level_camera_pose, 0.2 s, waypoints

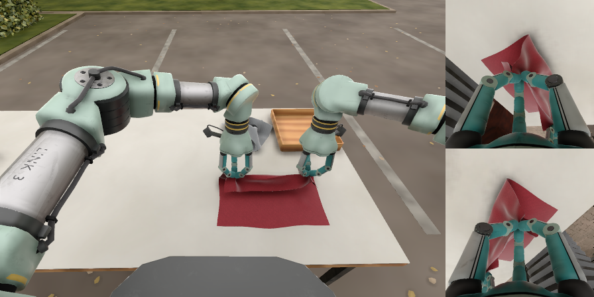R 254 490 385, 0 98 -18, 0 -18 -98, 0, tips 0 -10 143, 6 2 141, -8 2 142. L 34 490 383, 0 98 -18, -1 18 98, 0, tips 0 11 145, 5 -3 142, -6 -5 144. Base. Head 0 45. Camera 1396, 0 71 70, 100 0 0
R564622346500598482500482402000t500500500i500500500m500500500 L509622346500598482499518598000t500500500i500500500m500500500 B500500500 E500500

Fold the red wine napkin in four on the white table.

R564625343501598479500479402005t500515491i481491486m519490486 L509625342500598479499521598000t500490495i491506494m510508493
